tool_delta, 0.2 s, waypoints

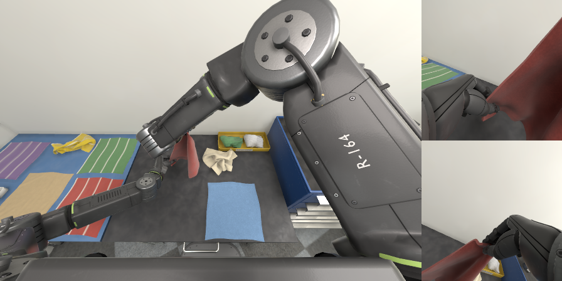R -95 384 368, 11 93 36, 27 -37 89, 0, tips 13 30 105, 22 40 105, 6 40 105, -9 36 47, -18 35 43. L -179 585 367, 60 57 56, 64 7 -76, 0, tips 12 -33 106, 20 -43 106, 4 -43 106, -8 -36 47, -18 -35 43. Base. Head 0 50. Camera 1527, 0 77 64, 100 0 0

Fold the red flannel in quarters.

R501500500t501519493i495491496m497492495r500500500l500500500 L500500500500500500501t503480492i497510496m500509495r500500500l500500500 B500500500 E501500
